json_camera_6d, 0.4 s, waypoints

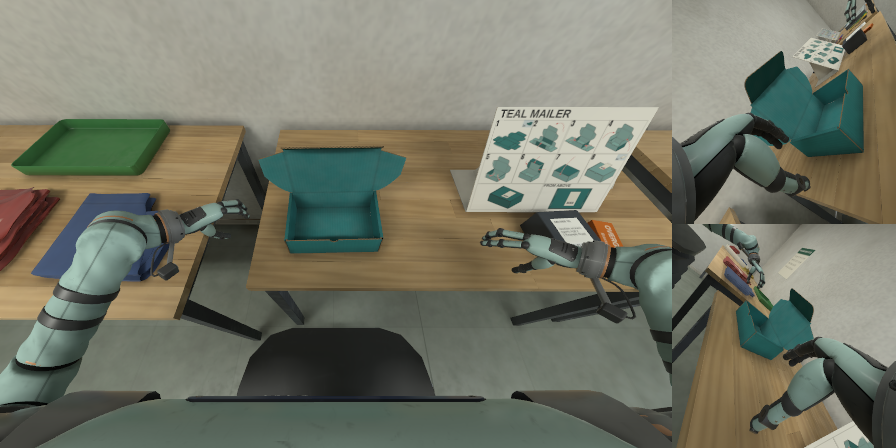R 360 69 486, -32 29 90, -74 -67 -5, 81, tips 13 -8 104, 18 87 105, 3 87 105. L -235 2 525, 28 25 93, -65 76 0, 51, tips 13 -7 105, 18 -71 106, 4 -71 105. Base. Head 0 52. Camera 596, 0 -54 -84
{"right": {"position": [0.360, 0.069, 0.486], "rotation": [-0.590, 0.685, -0.428, -0.742, -0.669, -0.048], "gripper": 0.081, "thumb": [0.013, -0.008, 0.104], "index": [0.018, 0.087, 0.105], "middle": [0.003, 0.087, 0.105]}, "left": {"position": [-0.235, 0.002, 0.525], "rotation": [0.704, 0.601, -0.378, -0.651, 0.759, -0.004], "gripper": 0.051, "thumb": [0.013, -0.007, 0.105], "index": [0.018, -0.071, 0.106], "middle": [0.004, -0.071, 0.105]}, "base": [0.000, 0.000, 0.000], "head": [-0.001, 0.902]}

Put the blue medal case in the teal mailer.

{"right": {"position": [0.440, 0.110, 0.457], "rotation": [-0.702, 0.601, -0.381, -0.650, -0.760, -0.002], "gripper": 0.081, "thumb": [0.013, -0.008, 0.104], "index": [0.018, 0.086, 0.105], "middle": [0.003, 0.087, 0.105]}, "left": {"position": [-0.236, 0.002, 0.525], "rotation": [0.704, 0.601, -0.378, -0.651, 0.759, -0.005], "gripper": 0.051, "thumb": [0.013, -0.007, 0.105], "index": [0.018, -0.071, 0.106], "middle": [0.004, -0.071, 0.105]}, "base": [-0.001, -0.001, 0.001], "head": [-0.001, 0.902]}
